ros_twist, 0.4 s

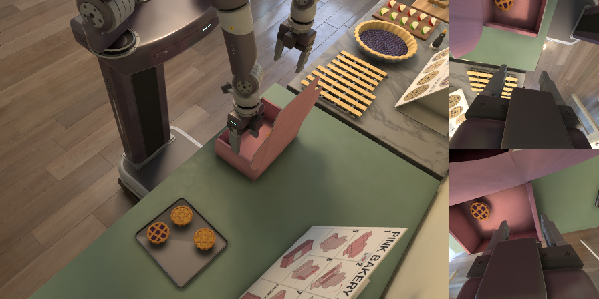R 436 -76 108, 10 0 -99, -7 -100 -1, 69. L 384 190 201, -1 0 -100, -100 -1 1, 70. Base. Camera 734 -599 876, -34 48 -81, 76 64 7

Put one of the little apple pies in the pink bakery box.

right_twist: {linear: {x: -0.004, y: -0.284, z: 0.000}, angular: {x: -0.01, y: 0.00, z: -0.14}}
right_gripper: {position: 0.069}
left_twist: {linear: {x: 0.000, y: -0.001, z: 0.000}, angular: {x: 0.00, y: 0.00, z: 0.00}}
left_gripper: {position: 0.070}
cmd_vel: {linear: {x: 0.000, y: 0.000}, angular: {z: 0.000}}
